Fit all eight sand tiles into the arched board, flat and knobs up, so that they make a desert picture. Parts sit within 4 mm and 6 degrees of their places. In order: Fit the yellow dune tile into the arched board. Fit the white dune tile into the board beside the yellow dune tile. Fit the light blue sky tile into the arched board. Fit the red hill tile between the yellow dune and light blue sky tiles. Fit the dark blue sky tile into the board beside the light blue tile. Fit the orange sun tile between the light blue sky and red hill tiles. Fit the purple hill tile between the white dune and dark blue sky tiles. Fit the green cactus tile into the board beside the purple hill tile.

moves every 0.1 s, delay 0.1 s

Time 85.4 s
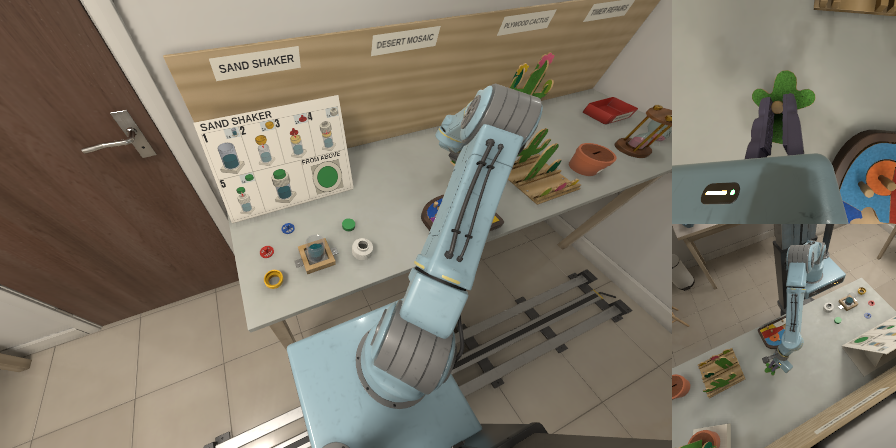C553 R615647433558574534561488422012e569563351

R492498483494483500500
R491499482495483500500
R491500482496483500500
R490499481496482501500
R490499481496482502500
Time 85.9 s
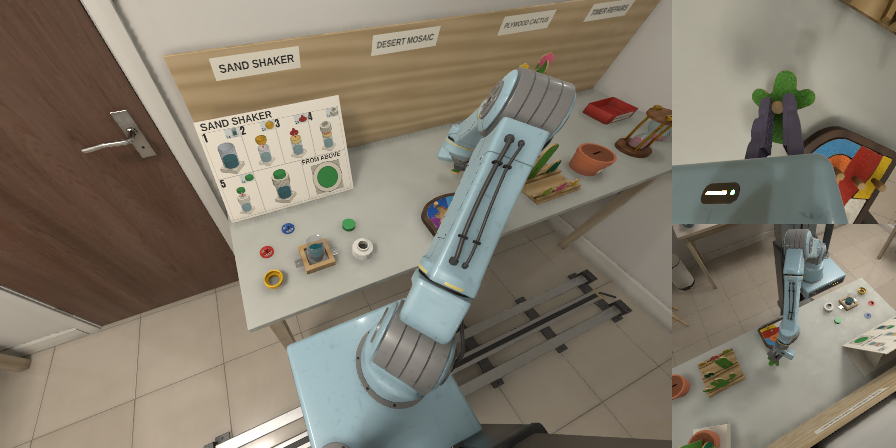C553 R610646424548577543581481444012e571554343

R490500481496482502500e510488481
R490501480497482501500e510489481
R489501479498483502500
R488500479498483503500
R489500479499482502500e500490486
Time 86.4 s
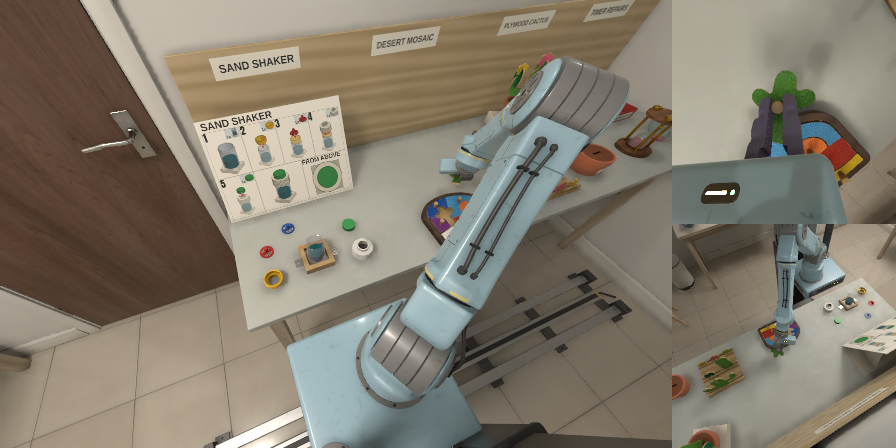C553 R604646412527581552596481479012e575547332

R489501479499482502500e491489491
R487502476498481503500
R487500477500481504500
R488500477501482504500
R488501477501483505500
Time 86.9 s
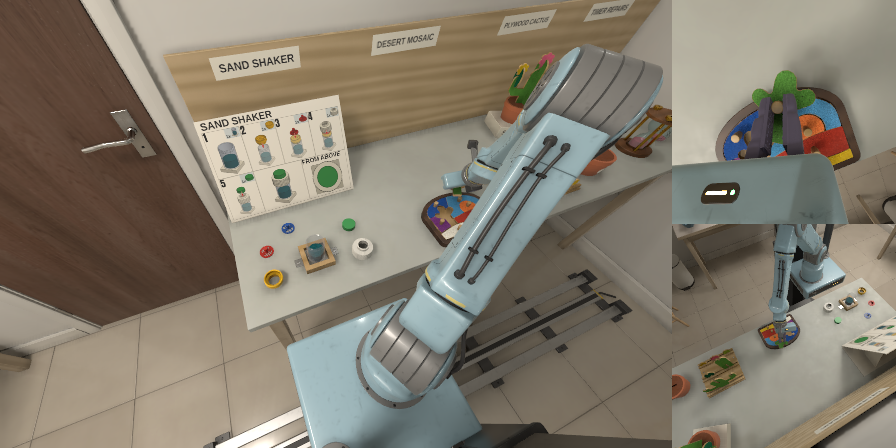C553 R597646400503582557598486514012e574541325

R488500477502483506500
R488500478503484506500
R488500478504484508500
R487502479504484508500
R488504478503483507500
